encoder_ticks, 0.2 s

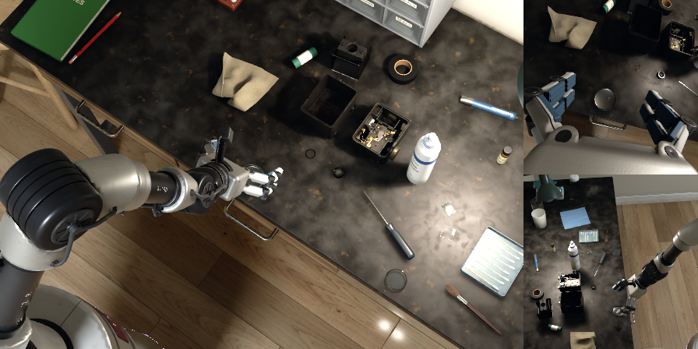R joints 13 35 122 -36 -16 -158, 572 -78 889, 61 3 -79, 6 -100 0, 119. Torso joints 23. Camera 204 -479 2196, 26 26 -93, 58 -81 -6
2191,2442,3436,1639,1862,251,119,23

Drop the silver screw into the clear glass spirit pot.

2188,2468,3417,1675,1870,230,80,23
